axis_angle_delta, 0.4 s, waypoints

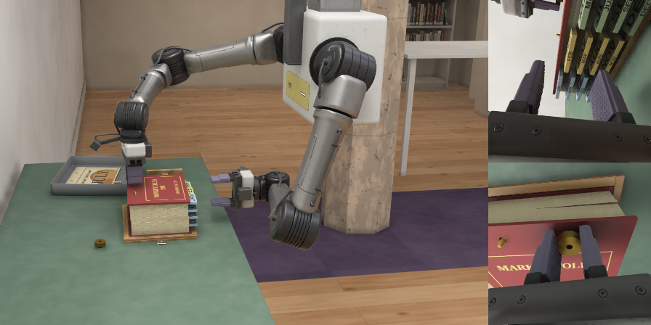R 517 -81 922, 0 0 -100, 7 -100 0, 25. L 300 -34 887, 100 -3 -1, -1 0 -100, 54. Base. Camera 607 1696 1519, -21 -93 -30, -98 21 2

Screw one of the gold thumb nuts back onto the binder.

right position: 0.0 0.0 -0.1; rotation: 0.00 0.00 -1.00 51.7; gripper: 0.0
left position: 0.0 0.0 0.0
base: 0.0 0.0 0.0
